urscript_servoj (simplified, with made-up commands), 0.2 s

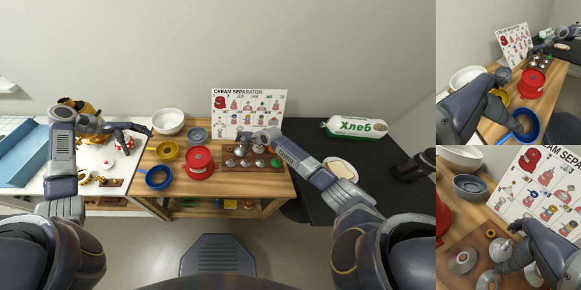R joints 40 50 -81 70 51 -46 17, 594 -129 65, -6 20 -98, 97 26 0, 87, tips 15 -4 125, 24 98 125, 6 98 125, -10 40 66, -21 39 59. L joints 58 54 -41 64 84 -101 -29, 488 331 230, -32 -48 -82, -83 55 0, 96, tips 15 12 123, 21 -106 124, 4 -106 125, -13 -107 122, -28 -104 102. Torso joints 596. Base. Head 0 52. Camera 109 1 710, 61 0 -79, 0 -100 0
right: servoj([0.7023, 0.8810, -1.4120, 1.2288, 0.8964, -0.7962, 0.3005])
right: rq_move(24)
right: set_thumb([0.015, -0.004, 0.125])
right: set_index([0.024, 0.098, 0.125])
right: set_middle([0.006, 0.098, 0.125])
right: set_ring([-0.010, 0.040, 0.066])
right: set_little([-0.021, 0.039, 0.059])
left: servoj([1.0093, 0.9471, -0.7129, 1.1122, 1.4710, -1.7715, -0.4980])
left: rq_move(0)
left: set_thumb([0.015, 0.012, 0.123])
left: set_index([0.021, -0.106, 0.124])
left: set_middle([0.004, -0.106, 0.125])
left: set_ring([-0.013, -0.107, 0.122])
left: set_little([-0.028, -0.104, 0.102])
set_torso([0.596])
set_base([0.000, 0.000, 0.0000])
set_head([-0.0009, 0.9085])

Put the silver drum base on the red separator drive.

right: servoj([0.6955, 0.8591, -1.4239, 1.1907, 0.8955, -0.7555, 0.2805])
right: rq_move(25)
right: set_thumb([0.015, -0.004, 0.124])
right: set_index([0.023, 0.098, 0.125])
right: set_ring([-0.010, 0.041, 0.066])
left: servoj([1.0093, 0.9455, -0.7137, 1.1109, 1.4699, -1.7701, -0.5005])
set_torso([0.597])
set_base([0.000, 0.000, 0.0001])
set_head([0.0018, 0.9085])
